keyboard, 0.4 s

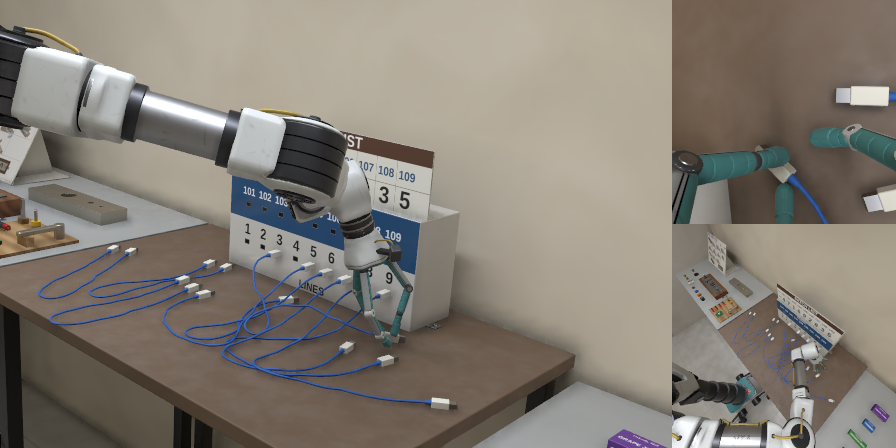R 145 619 1471, 37 93 5, -92 37 -15, 30, tips 0 -2 198, 27 15 200, -27 16 200. Base. Camera 646, 2 28 96, 100 -7 0

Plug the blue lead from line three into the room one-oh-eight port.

> a1 f7 w4
